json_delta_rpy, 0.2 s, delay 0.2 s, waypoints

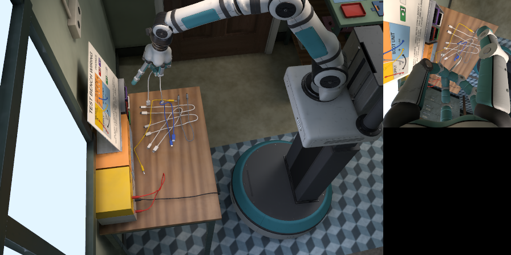R 678 -158 1192, 21 -4 -98, -80 57 -19, 0, tips 0 -7 133, 89 -29 145, 5 4 134, -6 2 134, -100 -32 140. Base. Camera 628 781 2360, -5 -49 -87, -99 11 0

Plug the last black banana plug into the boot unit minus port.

{"arm": {"position": {"x": -0.2, "y": -0.4, "z": 0.1}, "rotation": {"roll": 0.1, "pitch": 0.0, "yaw": -0.3}, "thumb": {"thumb_x": 0.0, "thumb_y": 13.8, "thumb_z": -12.8}, "index": {"index_x": 0.9, "index_y": -0.3, "index_z": -0.5}, "middle": {"middle_x": -9.2, "middle_y": -10.7, "middle_z": -11.7}, "ring": {"ring_x": 11.4, "ring_y": -10.3, "ring_z": -11.1}, "little": {"little_x": -0.6, "little_y": 0.0, "little_z": -0.1}}, "base": {"forward": 0.1, "left": 0.0, "turn_left": 0.0}}
